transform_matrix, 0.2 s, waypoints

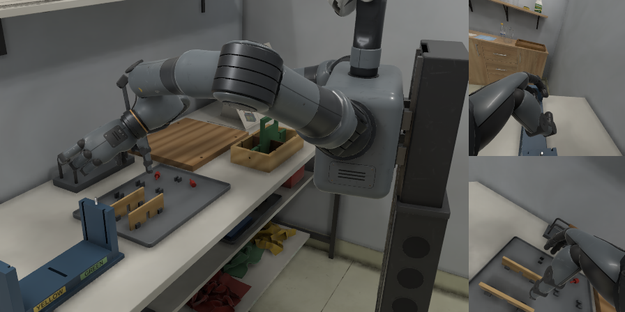R 623 47 141, 6 16 -99, 97 -25 1, 81, tips 17 -9 123, 27 88 125, 6 90 125, -13 41 67. L 605 323 273, 76 -6 -64, -7 -100 1, 18, tips 17 -22 108, 26 -70 109, 6 -44 75, -13 -40 67. Base. Camera 14 1125 708, 26 -87 -41, -96 -29 1
right matrix: 0.247 0.967 0.057 0.623 0.954 -0.253 0.161 0.047 0.170 0.015 -0.985 0.141; gripper: 0.081; thumb: 0.017 -0.009 0.123; index: 0.027 0.088 0.125; middle: 0.006 0.090 0.125; ring: -0.013 0.041 0.067
left matrix: 0.644 -0.072 0.762 0.605 -0.038 -0.997 -0.062 0.323 0.764 0.010 -0.645 0.273; gripper: 0.018; thumb: 0.017 -0.022 0.108; index: 0.026 -0.070 0.109; middle: 0.006 -0.044 0.075; ring: -0.013 -0.040 0.067
base: 0.000 0.000 0.000

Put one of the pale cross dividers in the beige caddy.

right matrix: 0.247 0.967 0.057 0.622 0.954 -0.253 0.161 0.044 0.170 0.015 -0.985 0.134; gripper: 0.077; index: 0.027 0.084 0.125; middle: 0.006 0.085 0.125; ring: -0.013 0.041 0.066
left thumb: 0.017 -0.022 0.107
